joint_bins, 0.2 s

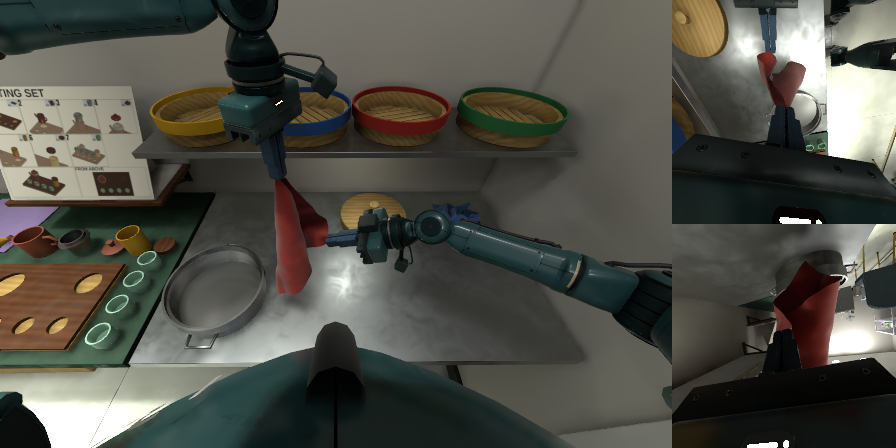R joints 53 42 -74 102 104 -27 -50, 464 7 194, 20 89 -40, -98 21 -2, 2. L joints 117 28 -101 94 114 -90 129, 449 94 385, 0 0 -100, -91 42 0, 2. Torso joints 481. Base. Head 0 46. Camera 110 0 610, 70 0 -72, 0 -100 0

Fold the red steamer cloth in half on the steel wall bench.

141 135 121 137 116 118 147 0 124 131 131 135 124 128 107 3 128 128 128 128 128 128
